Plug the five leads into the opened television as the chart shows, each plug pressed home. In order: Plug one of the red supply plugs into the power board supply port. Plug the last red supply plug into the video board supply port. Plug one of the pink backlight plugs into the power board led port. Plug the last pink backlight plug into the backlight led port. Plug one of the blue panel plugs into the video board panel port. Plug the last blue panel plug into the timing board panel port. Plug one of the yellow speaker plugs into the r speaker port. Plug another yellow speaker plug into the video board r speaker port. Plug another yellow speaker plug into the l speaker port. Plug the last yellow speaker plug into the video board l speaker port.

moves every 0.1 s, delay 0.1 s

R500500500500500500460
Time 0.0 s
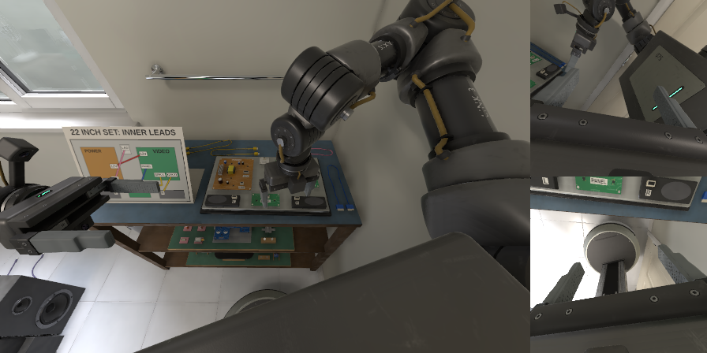C550 R513601315500600500596500529110e565521344 L452559284600507504506462408110e352592238 E483550

R495497504500502501460e500495498
R486493509500504503460e499488495
R476489515500510507460e504482493
R470486519499518512460e512482492
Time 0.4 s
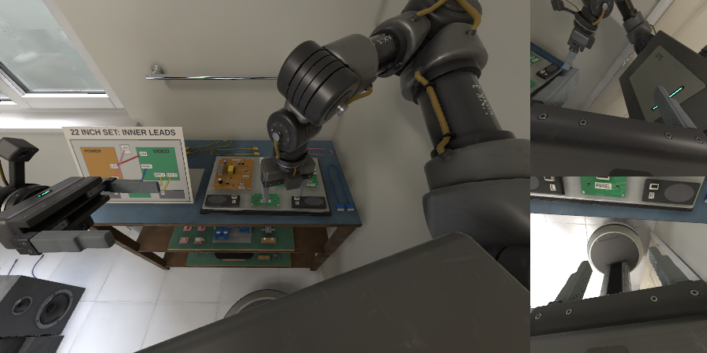C550 R508599318496600500597504523070e565517343 L452559284600507504506462408110e352592238 E483550

R467484524498526516460e518489494
R466483527496532519473e521500498
R466484529495536520500
R466483531493539521500
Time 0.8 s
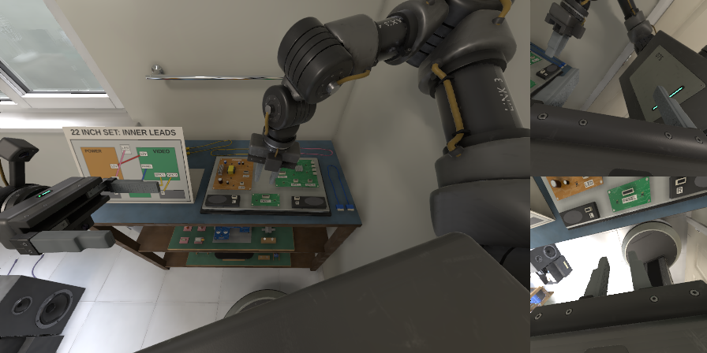C550 R495593329473596502595527482029e572516342 L452559284600507504506462408110e352592238 E483550

R467483532491540520500
R468483533489540520500
R469483534488541519500
R470484535486541518500e500509503
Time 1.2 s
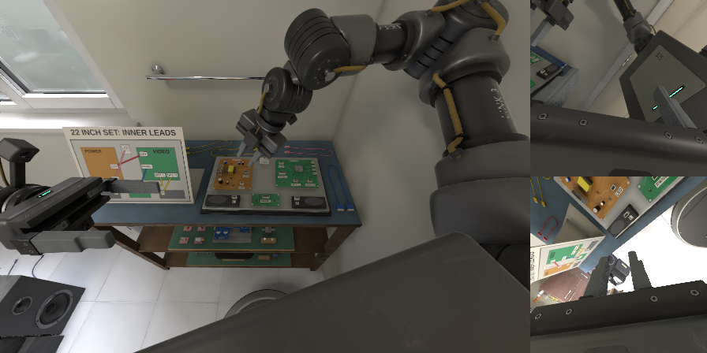C550 R482586342452587511560542432029e576522343 L452559284600507504506462408110e352592238 E483550

R471484537485541518500e494508503
R472484540485542517500
R474484541485542516500
R475484543485542516500
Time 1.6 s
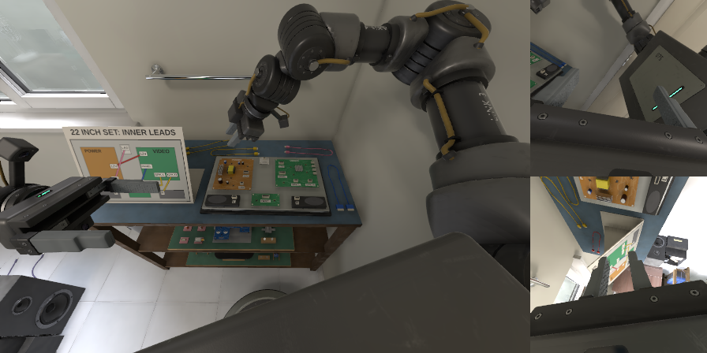C550 R471580358443578524503532405029e572524345 L452559284600507504506462408110e352592238 E483550

R477485545486540515500
R478486548487540514500
R482488547489536512500
R484489543492531511500
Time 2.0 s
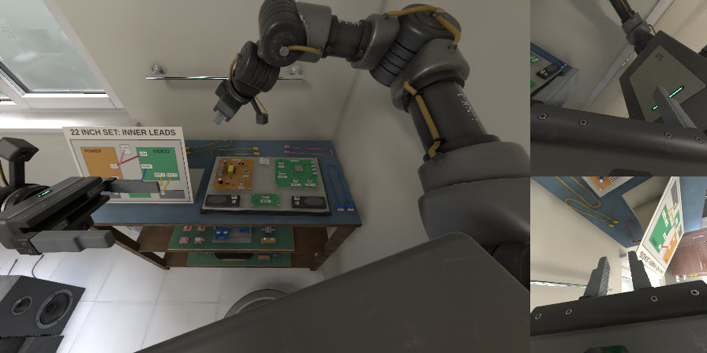C550 R463574376446574540449510414029e561525346 L452559284600507504506462408110e352592238 E483550

R489491537495524508500
R492492531498517506500
R496495521499510503500
R498498510
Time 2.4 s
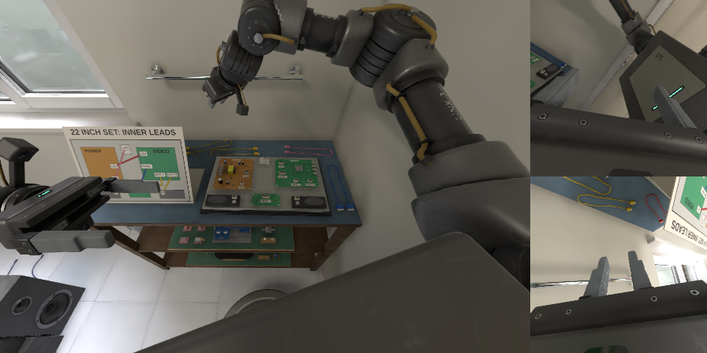C550 R459571389451572550429500430029e553525346 L452559284600507504506462408110e352592238 E483550

hold
hold
hold
R501498500 L500498500
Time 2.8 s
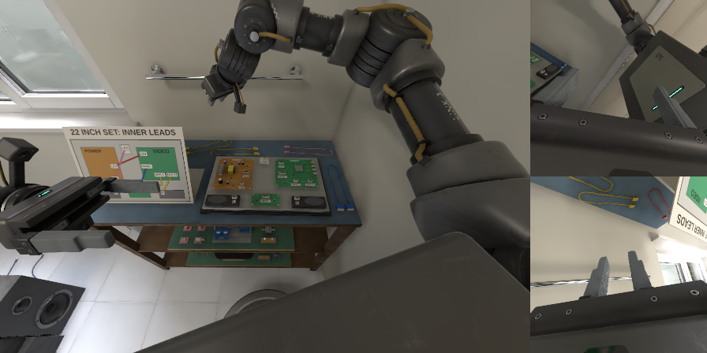C550 R459571389451571550428500430029e553525346 L452559284600507504506462408110e352592238 E483550

R500494500e501492499 L500494500e500494500
R500488500e500485499 L500488500e500488500
R500482500e500480500 L501482499e500482500
R501477499e500478500 L501477499e500478501
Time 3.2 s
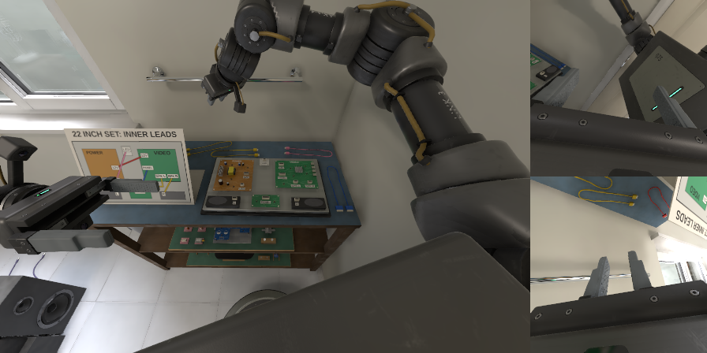C550 R459571390451571550428500430029e553524345 L452558284600507504506462408110e352592238 E483550

R500472500e500475499 L501472500e500475502
R500471500e500473499 L500471500e500474503
R500475500e500475499 L500475500e500476501
R500477499e500478500 L500477500e500478500
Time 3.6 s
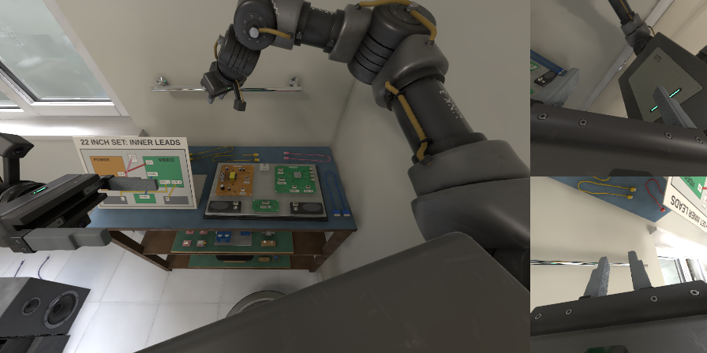C550 R459569390451571550428500430029e553524345 L452557284600507504506462408110e352593239 E483550

R500477500e500478500 L500477500e500477500
R500479500e500478500 L500478500e500478499
R501479500e500478500 L500478500e500478499
R500477499e500478500 L500478500e500478500
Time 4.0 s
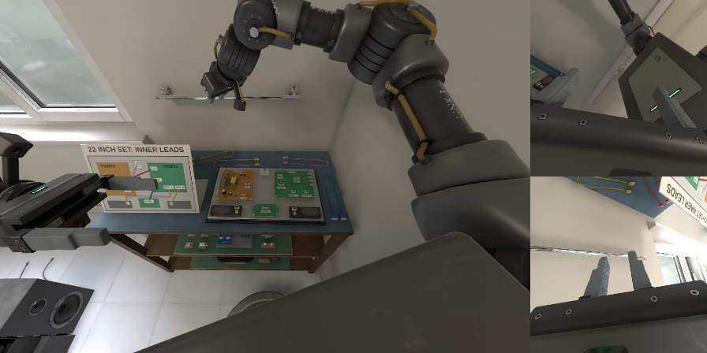C550 R459570390451571550428501430029e553523345 L452557284600507504506462408110e352592239 E483550

R500477500e500478500 L500478500e500478500
R500478500e500478500 L500479499e500478499
R500479500e500478500 L500478499e500478499
R500479500e501478500 L501478500e500478500
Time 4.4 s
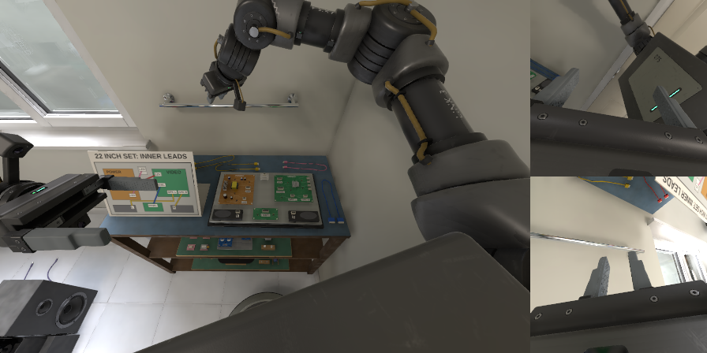C550 R459569390451571550428500430029e553524345 L452557284600507504506462408110e352593238 E483550

R501479500e500478500 L501478500e500478500
R501478500e501478500 L500478500e500478500
R500478500e500479500 L500479500e500479499
R500478499e500479500 L500479500e500479500
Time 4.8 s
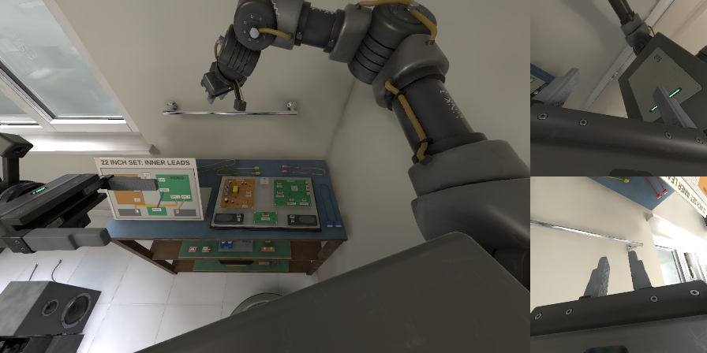C550 R459570390451571550428500430029e553524345 L452557284600507504506462408110e352593239 E483550

R500480500e500480500 L500480500e500480499
R500485500e501482501 L500484500e501482497
R500492500 L500491500e501488497
hold
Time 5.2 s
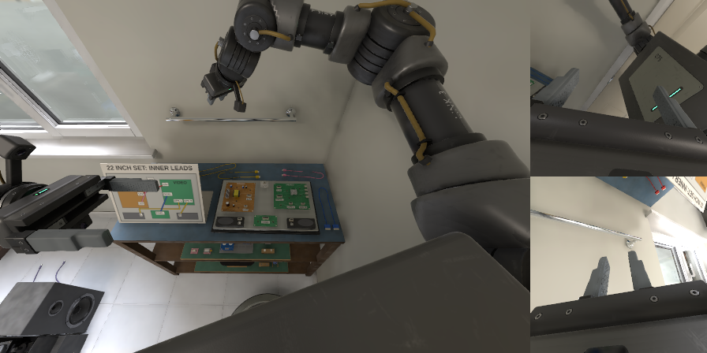C550 R459571389451571550428500430029e553524345 L452559284600507504506462408110e352593238 E483550

hold
hold
hold
hold
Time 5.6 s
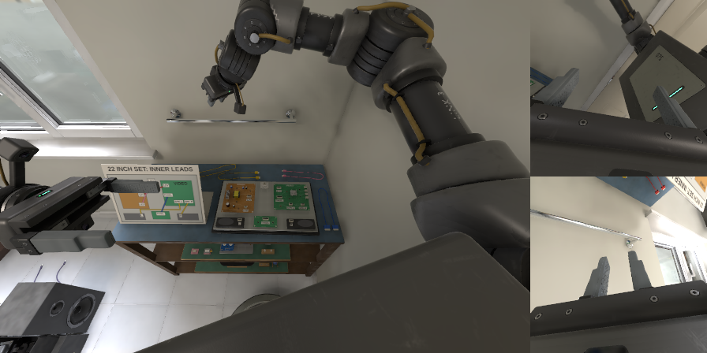C550 R459572389451571550428500430029e553524345 L452559284600507504506462408110e352592238 E483550

hold
B500500504
B500500512
R500499500 B500500523
R498499499 L499500499 B500500534
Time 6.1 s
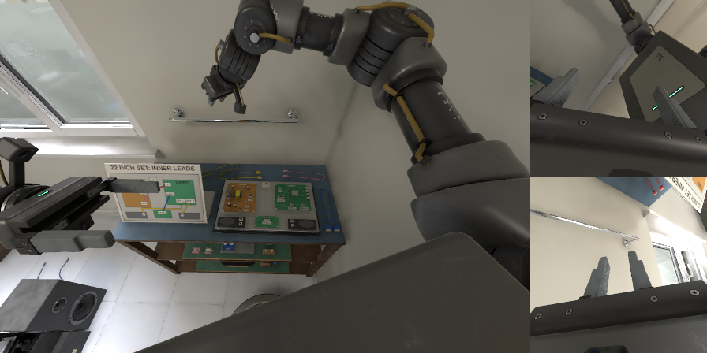C550 R459571389451571550428500430029e552524345 L452559284600507504506462408110e351592237 E483550

L498500498 B500500543
B500500552
B500500559
R499500499 B500500566
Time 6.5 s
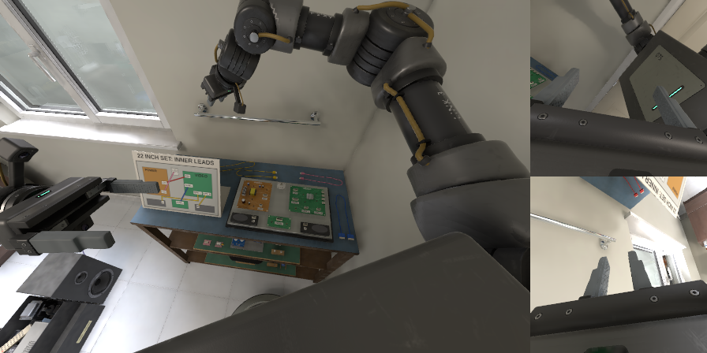C550 R459571389451571550428500430029e556524344 L452559284600507504506462408110e352592241 E483550

B500500572
B500500576
R499499499 B500500580
B500500584
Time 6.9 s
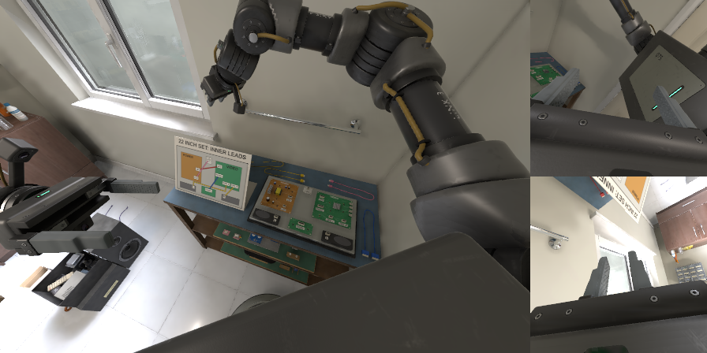C550 R458571389451571550428500430029e556524344 L452559284600507504506462408110e353592242 E483550

B500500584
B500500586
B500500584
B500500580
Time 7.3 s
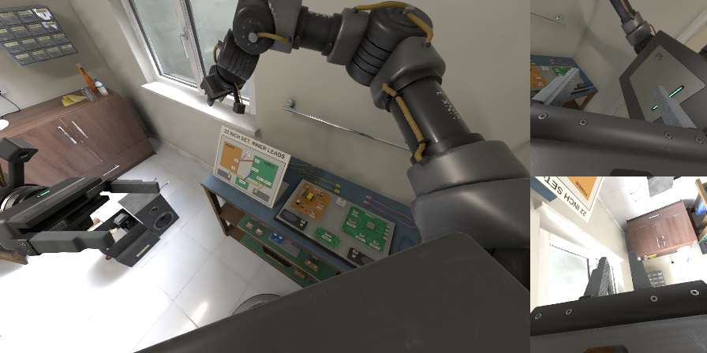C550 R458571389451571550428500430029e552524345 L452559284600507504506462408110e352592237 E483550

B500500576
B500500571
B500500566
B500500560
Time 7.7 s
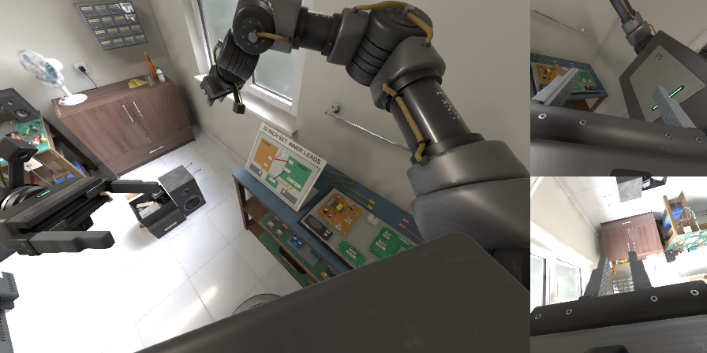C550 R458571389451571550428501430029e555524344 L452559284600507504506462408110e352592241 E483550

B500500552
R502500500 B500500544
B500500534
R503500501 B500500523
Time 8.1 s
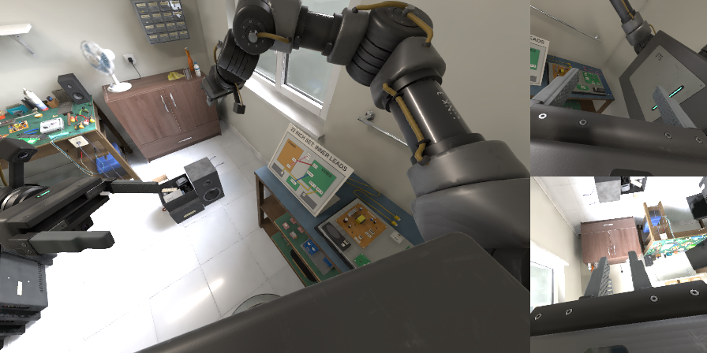C550 R459571389451571550428501430029e554524345 L452559284600507504506462408110e353592239 E483550

B500500514
R503500501 L502500501 B502500504
B508500498
B518500495
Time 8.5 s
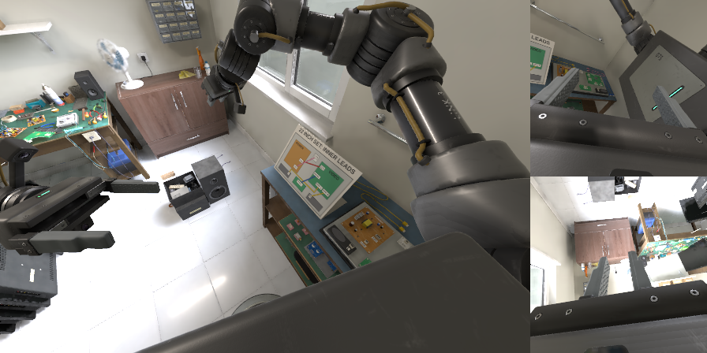C550 R459571390451571551428501430029e553524346 L452559284600507504506462408110e352593239 E483550

B530500493
B540500490
R498503506 L498501506 B550499488
B557499486
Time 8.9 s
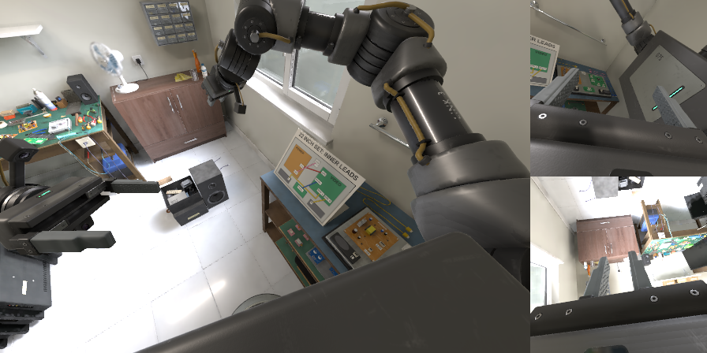C550 R459571390451571551428501430029e553524343 L452559284600507504506462408110e353593234 E483550

B563499486
B567499486
B569499484
B569499484
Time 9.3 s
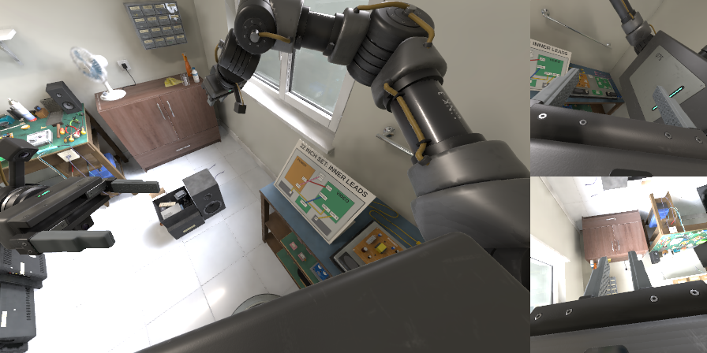C550 R459571390451571550428501430029e553524346 L452559284600507504506462408110e352592238 E483550

B567499485
B563499486
B556499487
B549499489
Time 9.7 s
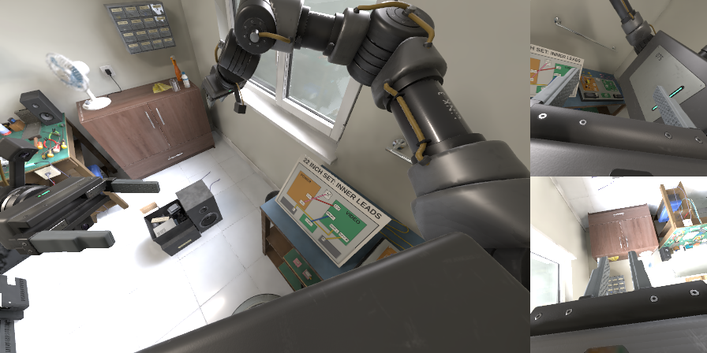C550 R459572389451572550428500430029e553524344 L452559284600507503506462408110e352592237 E483550

B540500492
B529500495
B519500496
hold
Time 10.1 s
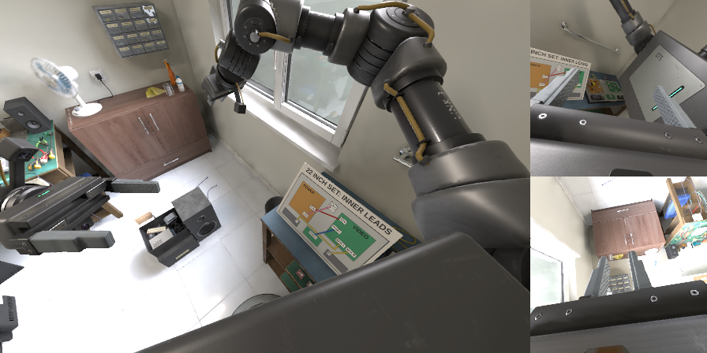C550 R459572389451572550428500430029e553524344 L452559284600507503506462408110e352592237 E483550

hold
hold
hold
hold
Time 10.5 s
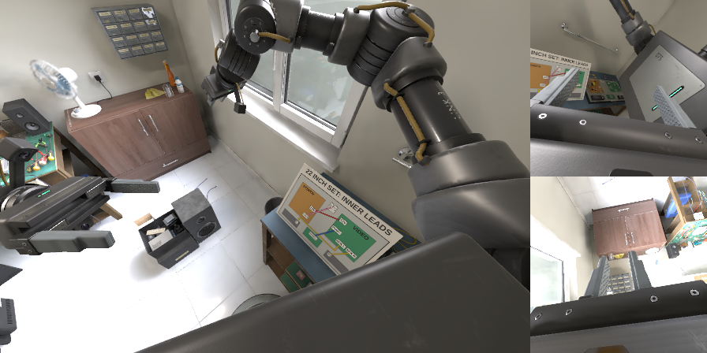C550 R459571390451571550428501430029e553524346 L452558284600507504506462408110e352593239 E483550

hold
hold
hold
hold
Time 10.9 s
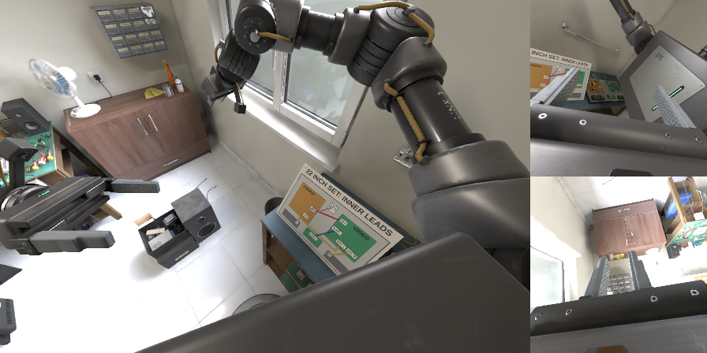C550 R459571389451571550428500430029e553524345 L452559284600507504506462408110e352592238 E483550

R511502502
R522506507
R535511512500500499500
R543513513
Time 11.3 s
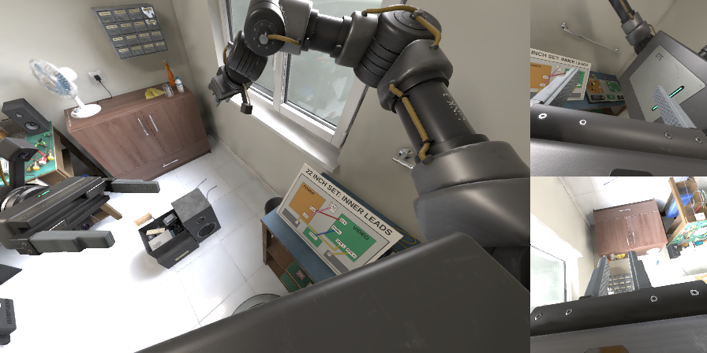C550 R466573392452571551428501430029e560526346 L452559284600507504506462408110e352592238 E483550

R552518513499500498500
R557521512499500497500
R560525512499500496500
R559528512499501496500
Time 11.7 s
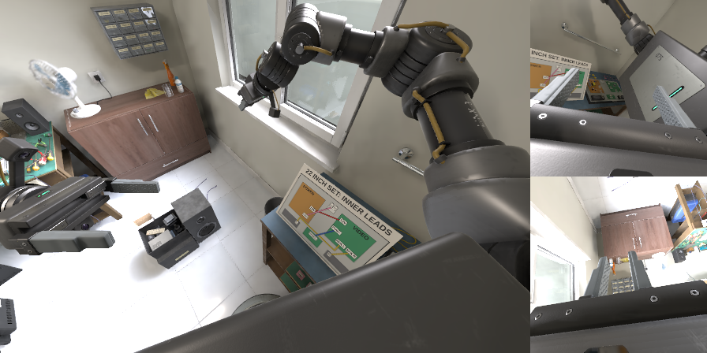C550 R488581397454574550429503430029e578532346 L452559284600507504506462408110e352592238 E483550

R559532511499501496500
R558533509499501496500e543515489
R558535507499501497500
R557535505499502498500
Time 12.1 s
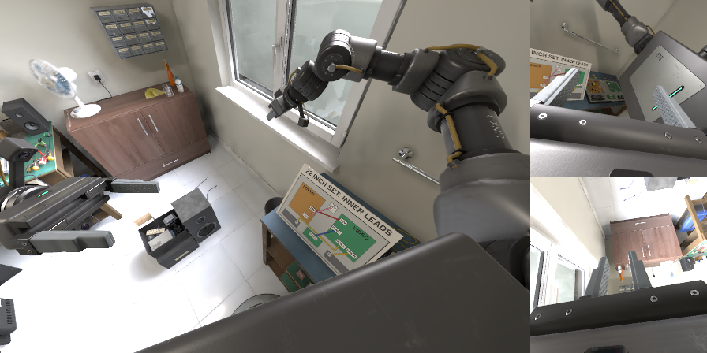C550 R511594400459576550428506431029e596539341 L452559284600507504506462408110e352592237 E483550

R556538504499503498500
R554540503499503498500
R552542502500503498500
R552544501500504498500
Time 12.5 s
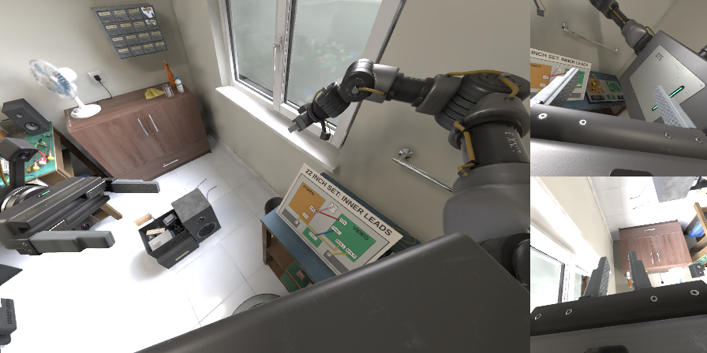C550 R533610402463578550425507434029e611548335 L452559284600507504506462408110e352592238 E483550

R550544499500504499500
R548546497499504500500
R546548496500505501500e523519480
R543550495500505501500
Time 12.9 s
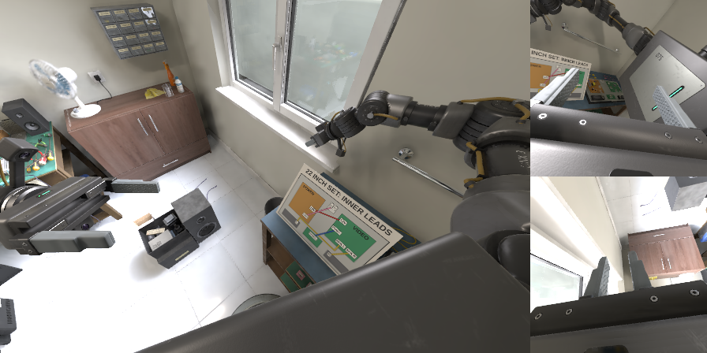C550 R552629401466578552422507438029e622557327 L452559284600507504506462408110e352592238 E483550

R542552493500506501500
R540553491500506502500
R538554491500506502500
R535555490500506503500
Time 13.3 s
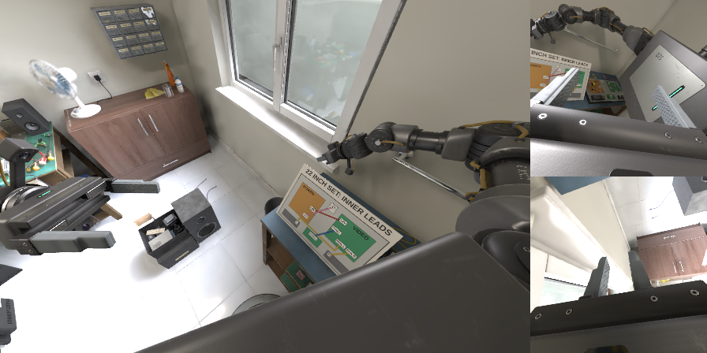C550 R569650398469578554417505445029e628565320 L452559284600507504506462408110e352593238 E483550

R531556489500506503500
R529558488500506503500
R523555489500505503500e494526498
R518552489500504502500
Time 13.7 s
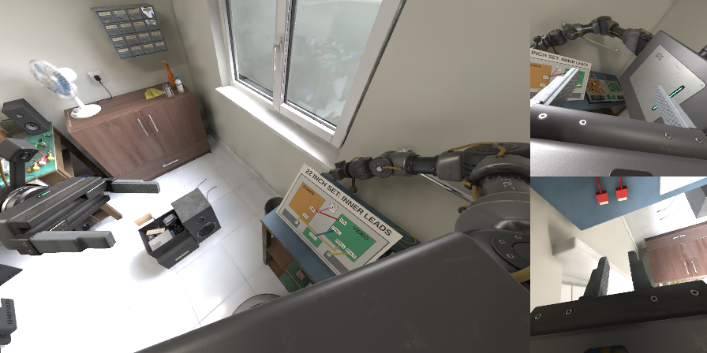C550 R581675393470577556412501452029e627576317 L452559284600507504506462408110e352592238 E483550

R513544492501503501500
R508537494501502501500
R504527497
R501520499
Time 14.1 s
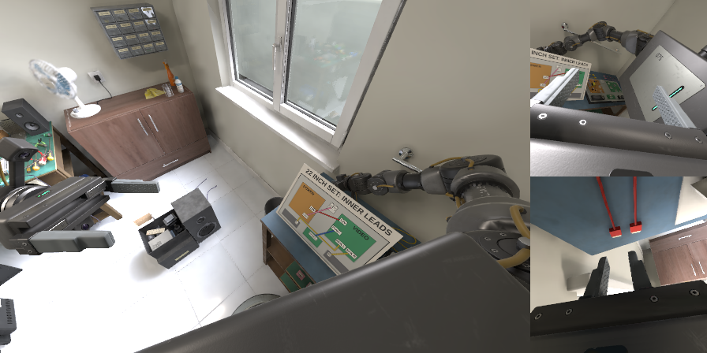C550 R584688391470576558411500454029e623585317 L452559284600507504506462408110e352592238 E483550

R500510501
R500504500
hold
hold
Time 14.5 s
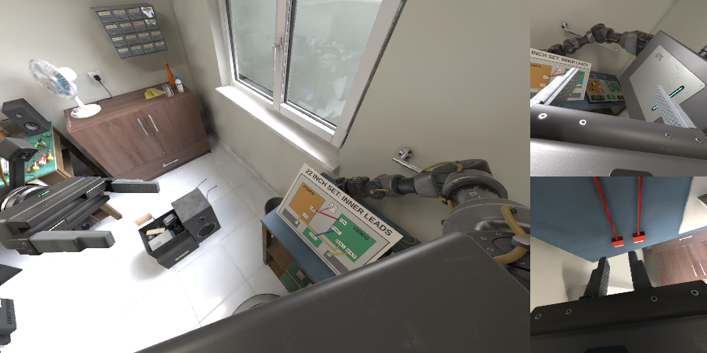C550 R584691391471576558411500454029e622587317 L452559284600507504506462408110e352592238 E483550

hold
R497503506499500500500
R494506511
R491510515
R493513515499501499500
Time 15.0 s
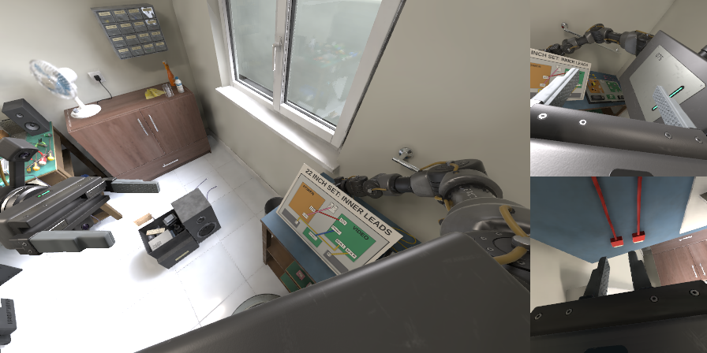C550 R583692394470577557411500454029e618590320 L452559284600507504506462408110e352592238 E483550

R493515513
R495516510499500499500
R497515506
R498513504
